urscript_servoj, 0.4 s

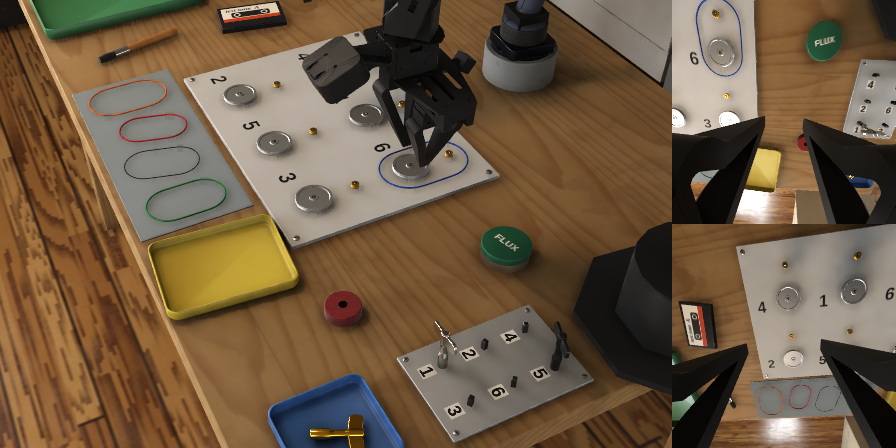R joints 59 19 78 -2 84 55, 296 -89 147, 1 -3 -100, -7 100 -3, 66. L joints 40 -11 117 1 73 46, 286 278 142, 1 -3 -100, -10 99 -3, 34. Camera 591 932 708, -23 -69 -68, -94 33 -2
servoj([1.0279, 0.3327, 1.3567, -0.0280, 1.4727, 0.9611]) # right
rq_move(0) # right
servoj([0.6954, -0.1874, 2.0352, 0.0132, 1.2664, 0.7960]) # left
rq_move(122) # left

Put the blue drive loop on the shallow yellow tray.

servoj([1.0186, 0.3059, 1.3954, -0.0280, 1.4619, 0.9523]) # right
servoj([0.9568, -0.0449, 2.0012, -0.0027, 1.1729, 1.0775]) # left
rq_move(160) # left
